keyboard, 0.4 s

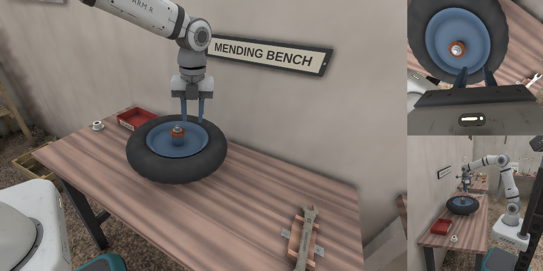R -22 288 500, 1 100 0, 100 -1 1, 36. Base. Camera 507, 2 58 82, 100 -4 0

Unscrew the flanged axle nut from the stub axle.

> a45 f41 w32 q4
